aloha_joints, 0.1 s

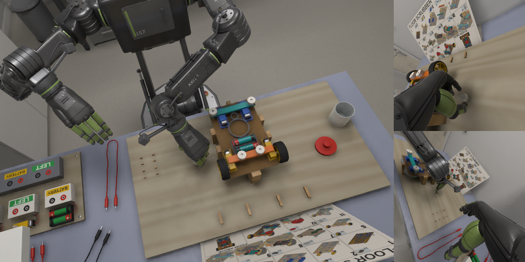R joints 82 51 -43 103 85 -96 13, 479 -229 1070, 0 0 -100, 82 57 0, 96, tips 15 -12 123, 21 106 124, 4 106 125, -13 107 122, -28 104 102. L joints 103 4 -112 71 72 -80 101, 598 14 886, 0 0 -100, -87 -50 0, 19, tips 15 -23 124, 15 -70 125, 6 -44 75, -10 -41 66, -21 -40 60. Torso joints 328. Base. Camera 930 26 1712, -46 2 -89, 26 96 -11
[1.801, 0.063, -1.947, 1.247, 1.258, -1.398, 1.764, 0.20, 0.015, -0.023, 0.124, 0.015, -0.070, 0.125, 0.006, -0.044, 0.075, -0.010, -0.041, 0.066, -0.021, -0.040, 0.060, 1.438, 0.896, -0.744, 1.802, 1.486, -1.668, 0.224, 1.00, 0.015, -0.012, 0.123, 0.021, 0.106, 0.124, 0.004, 0.106, 0.125, -0.013, 0.107, 0.122, -0.028, 0.104, 0.102, 0.328, 0.000, 0.000, 0.000]

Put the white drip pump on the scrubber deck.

[1.780, 0.059, -1.954, 1.244, 1.242, -1.388, 1.776, 0.20, 0.015, -0.023, 0.124, 0.015, -0.071, 0.125, 0.006, -0.044, 0.075, -0.010, -0.041, 0.066, -0.021, -0.040, 0.060, 1.438, 0.896, -0.744, 1.801, 1.486, -1.668, 0.223, 1.00, 0.015, -0.012, 0.123, 0.021, 0.106, 0.124, 0.004, 0.106, 0.125, -0.012, 0.107, 0.122, -0.028, 0.104, 0.102, 0.328, 0.000, 0.000, 0.000]
